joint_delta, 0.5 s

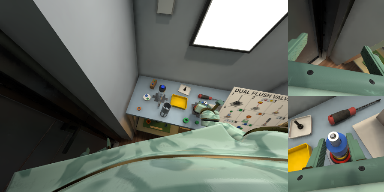R joints -33 47 -10 117 -8 -73 -65, 301 -471 97, 62 -55 -57, -66 -75 0, 41. L joints -43 19 -23 113 -52 -48 -83, 211 242 24, 76 20 -61, 25 -97 0, 110. Torso joints 497. Base. Camera 92 -15 671, 53 -11 -84, -21 -98 0

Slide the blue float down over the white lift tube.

R517488475459464529511514 L500500500500500500500500 B500500500
